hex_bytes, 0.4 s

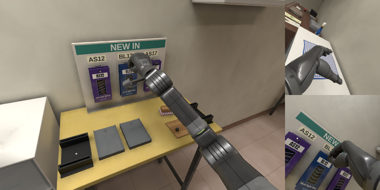R -40 250 606, -34 57 75, -23 -82 52, 0, tips 16 43 124, 24 51 126, 6 47 123, -10 41 61, -21 40 55. L -517 281 288, -39 18 90, 92 -1 40, 96, tips 15 12 123, 21 -105 124, 4 -106 126, -13 -107 122, -28 -105 102. Base. Head -24 29. Camera 502, 2 55 83, 100 -4 0

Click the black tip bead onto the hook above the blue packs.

7586B55EC91E85E72DAA07F970C8157FD8DA8087FA8DE8068027ED8397FD7FF8247F77FE8188007F780001480080080080080080080080080080080080080080080080A800806800800
